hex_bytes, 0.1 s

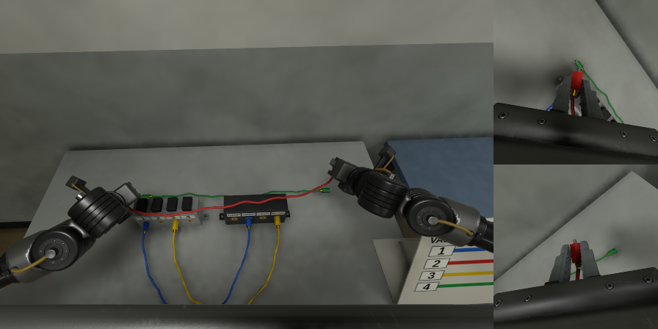R 260 563 395, -6 61 79, 91 35 -20, 16. L -338 593 298, -28 80 53, 75 -15 64, 16. Base. Head 0 55. Camera 787, 0 82 57, 100 0 0

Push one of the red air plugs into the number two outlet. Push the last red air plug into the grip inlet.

70178B79A85A7D37D9FF079F77E7EA7767E285AFFF800800800800800
